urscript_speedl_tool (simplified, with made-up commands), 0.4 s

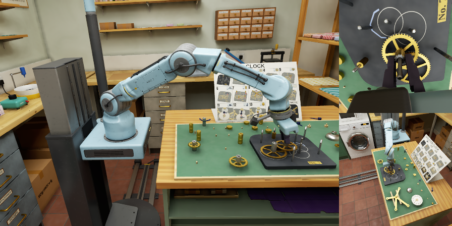R 402 409 720, 27 96 0, -3 1 -100, 17. Base. Camera 482, -2 38 93, 100 5 0

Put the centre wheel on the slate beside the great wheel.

speedl(in_tool([-0.003, 0.000, 0.010, 0.00, 0.00, 0.00]), a=5)
rq_move(143)
set_base([0.000, 0.000, 0.000])
